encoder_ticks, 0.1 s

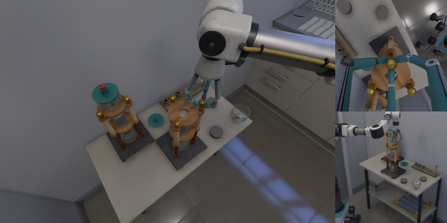R joints 73 125 -67 119 104 -93 -87, 187 -658 371, 0 2 -100, 13 99 2, 12, tips 0 -12 198, 11 7 198, -11 7 198. Torso joints 421. Base. Camera 188 -298 835, 19 -53 -83, -96 -28 -4
2883,3471,1288,3401,3226,992,1063,12,0,-12,198,11,7,198,-11,7,198,421,0,0,2048

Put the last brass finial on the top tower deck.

2883,3470,1284,3398,3227,994,1061,0,0,1,194,-9,-4,189,8,-3,190,421,0,0,2048
